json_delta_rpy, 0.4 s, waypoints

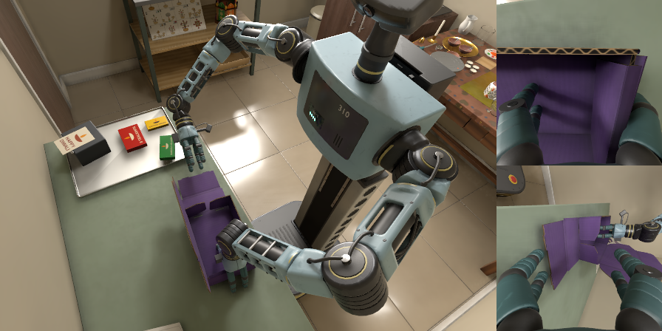R 397 -242 876, 10 90 -43, 6 42 90, 98, tips 19 -57 131, 19 57 131, -19 58 131, -19 -57 131. L 437 107 813, 0 -2 -100, 11 99 -2, 112, tips 19 66 131, 19 -65 131, -19 -66 131, -19 66 131. Base. Camera 586 357 1723, -33 -49 -81, -88 48 7

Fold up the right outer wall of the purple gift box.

{"right": {"position": {"x": 1.3, "y": 5.3, "z": -8.0}, "rotation": {"roll": -1.7, "pitch": 0.2, "yaw": 0.0}, "thumb": {"thumb_x": 0.0, "thumb_y": -0.6, "thumb_z": -0.2}, "index": {"index_x": 0.0, "index_y": 0.4, "index_z": -0.2}, "middle": {"middle_x": 0.0, "middle_y": 0.1, "middle_z": -0.1}, "ring": {"ring_x": 0.0, "ring_y": -0.9, "ring_z": 0.3}}, "left": {"position": {"x": -1.0, "y": 0.0, "z": -6.2}, "rotation": {"roll": 1.0, "pitch": 0.0, "yaw": 0.0}, "thumb": {"thumb_x": 0.4, "thumb_y": 0.1, "thumb_z": 0.8}, "index": {"index_x": 0.0, "index_y": -0.2, "index_z": 0.5}, "middle": {"middle_x": 0.0, "middle_y": -0.1, "middle_z": 0.9}, "ring": {"ring_x": 0.0, "ring_y": -0.6, "ring_z": 0.7}}, "base": {"forward": 0.0, "left": 0.1, "turn_left": 0.0}}
